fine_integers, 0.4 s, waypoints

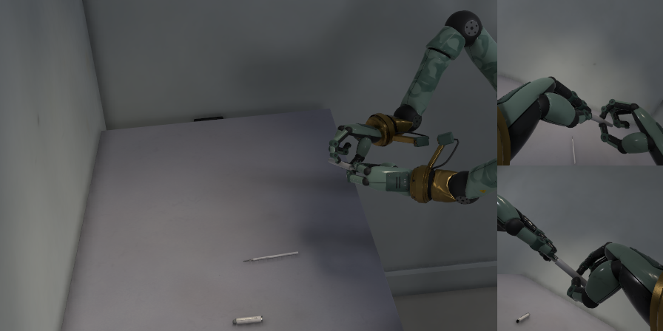R 501 -11 230, 58 59 -56, 65 8 76, 1, tips 15 29 91, 16 46 92, 5 38 52. L 470 38 250, 42 -88 -25, -91 -38 -18, 0, tips 15 -35 104, 18 -41 105, 4 -47 106. Camera 686 1321 1022, -1 -87 -50, -100 6 -8
50120,-1123,22996,14849,21743,13713,56,1536,2891,9056,1585,4617,9168,541,3797,5247,46978,3771,24989,16773,-12945,14681,0,1465,-3508,10412,1790,-4052,10464,362,-4746,10594

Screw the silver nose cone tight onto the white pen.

50121,-1122,22954,14853,21741,13718,0,1620,3567,8794,1685,3817,8768,543,3799,5238,46817,3733,24770,12972,-19550,18129,0,1371,-4076,10210,1693,-3768,10369,351,-4174,10338
